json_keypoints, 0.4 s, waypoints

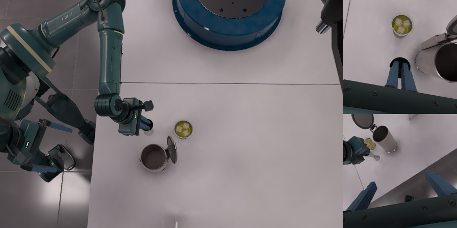R 382 83 243, 44 37 -82, 42 -89 -18, 110. L 475 323 122, 33 27 -91, 65 -76 1, 9. Camera 695 222 1054, -19 20 -96, 70 71 0
{"right": {"points": [328.5, 37.9, 341.1, 354.4, 140.6, 255.0, 408.7, 24.9, 231.4]}, "left": {"points": [435.2, 291.1, 231.1, 483.9, 312.3, 122.5, 465.4, 333.9, 122.2]}}

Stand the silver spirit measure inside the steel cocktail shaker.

{"right": {"points": [343.6, 36.6, 309.7, 370.8, 147.4, 234.8, 437.8, 38.6, 211.0]}, "left": {"points": [438.5, 291.5, 293.6, 490.6, 305.7, 185.1, 471.0, 333.5, 184.7]}}
